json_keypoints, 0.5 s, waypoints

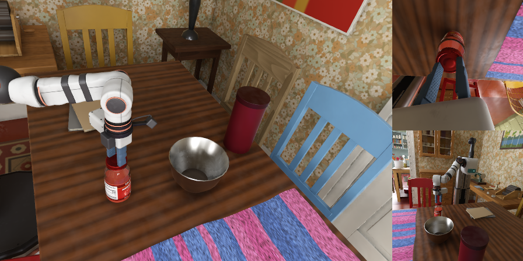R 433 -486 173, 0 1 -100, 36 -93 -1, 36. Camera 314 -979 719, 45 63 -63, 87 -47 15
{"arm": {"points": [432.8, -486.3, 293.2, 422.9, -459.6, 173.4, 443.2, -511.5, 173.1]}}

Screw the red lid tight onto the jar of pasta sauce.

{"arm": {"points": [425.5, -489.0, 280.1, 426.0, -460.0, 160.3, 426.6, -516.0, 159.9]}}
